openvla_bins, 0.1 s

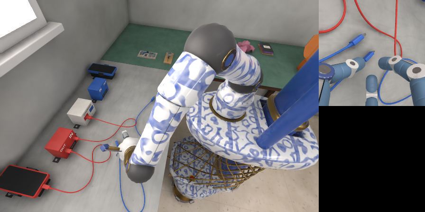R -135 149 646, -34 -6 94, 65 -74 19, 23, tips 0 -20 147, 17 10 147, -17 9 146. Base. Camera 1447, 5 -64 -76

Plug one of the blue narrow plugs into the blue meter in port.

126 126 135 128 129 129 41 128 128 128 128 128 128 128 128 128 128 128 128
